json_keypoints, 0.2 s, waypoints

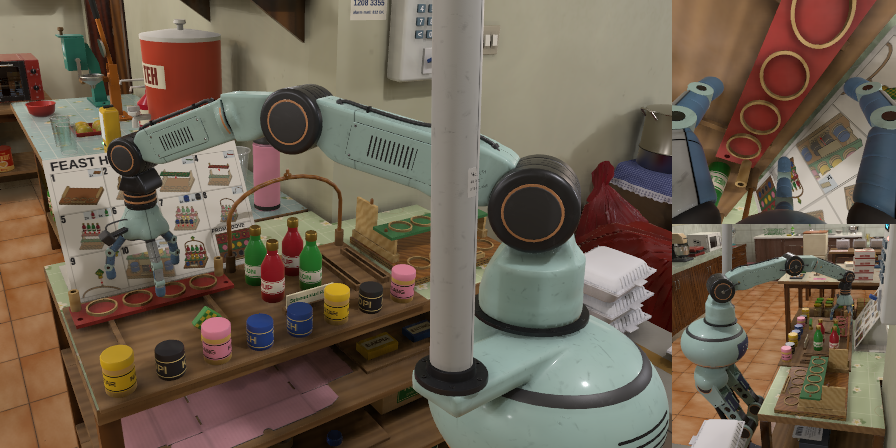R 561 388 69, 1 0 -100, 100 -3 1, 132, tips 0 -74 146, 64 37 146, -64 37 146. Base. Camera -491 666 634, 75 -52 -40, -56 -83 3
{"arm": {"points": [560.2, 388.3, 189.0, 484.9, 389.9, 68.6, 636.8, 385.6, 69.5], "thumb": [0.0, -74.3, 146.4], "index": [63.7, 37.0, 146.3], "middle": [-63.9, 37.2, 146.4]}, "base": [0.0, 0.0, 0.000]}

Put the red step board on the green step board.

{"arm": {"points": [560.7, 387.8, 189.1, 485.1, 389.4, 68.6, 637.6, 385.1, 69.5], "thumb": [0.0, -74.5, 146.3], "index": [64.3, 37.4, 145.8], "middle": [-64.4, 37.9, 146.1]}, "base": [-0.2, 0.2, 0.000]}
